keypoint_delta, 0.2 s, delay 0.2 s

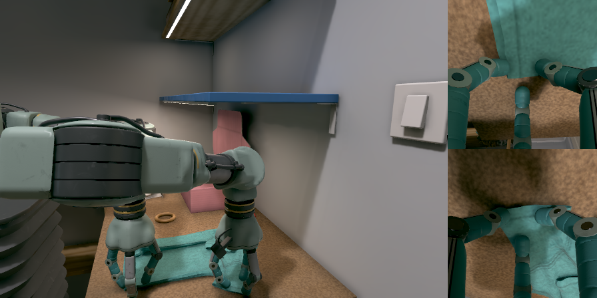R 32 369 524, 0 100 1, -55 0 84, 31, tips 0 -24 147, 20 12 147, -20 12 147. L -182 370 515, 0 100 0, 73 0 68, 31, tips 0 24 146, 20 -12 146, -20 -12 147. Base. Camera 385, 0 17 99, 100 -1 0

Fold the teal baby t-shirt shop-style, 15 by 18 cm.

R500504500487499520513499480t500509497i489493495m511494495 L500503501477500478523500521t500487495i484509493m516509493 B500500500
